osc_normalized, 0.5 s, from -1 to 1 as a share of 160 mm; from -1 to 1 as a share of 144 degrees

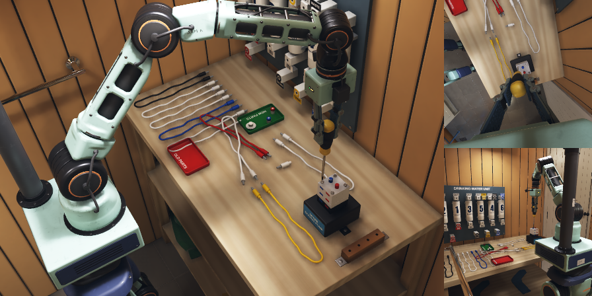R 576 -179 1168, 0 1 -100, 100 -6 0, 28. Base. Camera -28 -877 2037, 30 64 -70, 86 -50 -9

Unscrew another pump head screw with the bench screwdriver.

[-0.007, 0.002, -0.068, -0.001, 0.003, -0.092, 1.00, 0.000, 0.000, 0.000]
